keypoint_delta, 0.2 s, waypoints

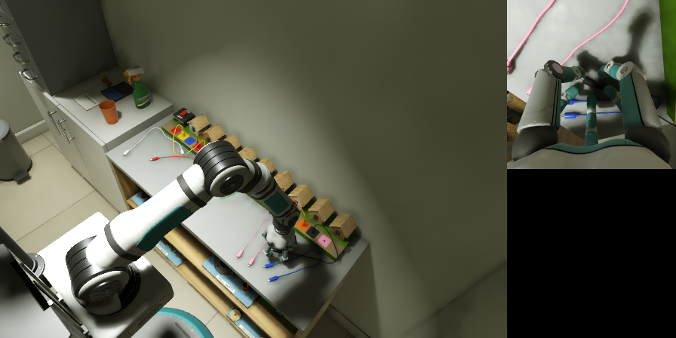R 155 1180 605, 0 100 0, 82 0 -58, 44, tips 0 -30 147, 29 -9 147, 18 24 147, -18 24 146, -29 -9 147. Base. Camera 1203, 4 77 64, 100 -6 0

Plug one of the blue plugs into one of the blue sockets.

R499509500498499503505499497i500500500m500500500r500500500l500500500 B500500500
